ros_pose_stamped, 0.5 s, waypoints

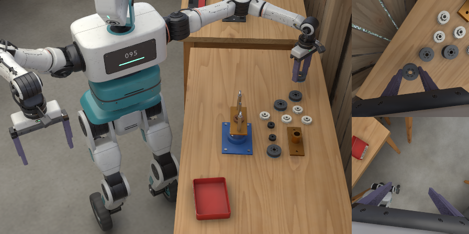R 472 -407 1193, 0 0 -100, 0 -100 0, 128. L 261 727 878, 0 0 -100, 23 -97 0, 55. Camera 1532 -491 2301, -64 31 -70, 45 89 -2
right_pose: {position: {x: 0.4719, y: -0.4070, z: 1.1933}, orientation: {x: -1.000, y: 0.000, z: 0.000, w: 0.000}}
right_gripper: {position: 0.1280}
left_pose: {position: {x: 0.2605, y: 0.7267, z: 0.8784}, orientation: {x: 0.993, y: 0.118, z: 0.000, w: 0.002}}
left_gripper: {position: 0.0547}

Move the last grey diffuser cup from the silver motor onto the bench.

right_pose: {position: {x: 0.4721, y: -0.4070, z: 1.1932}, orientation: {x: -1.000, y: 0.001, z: 0.000, w: 0.000}}
left_pose: {position: {x: 0.2572, y: 0.7393, z: 0.8358}, orientation: {x: 0.993, y: 0.118, z: 0.000, w: -0.001}}
left_gripper: {position: 0.0717}
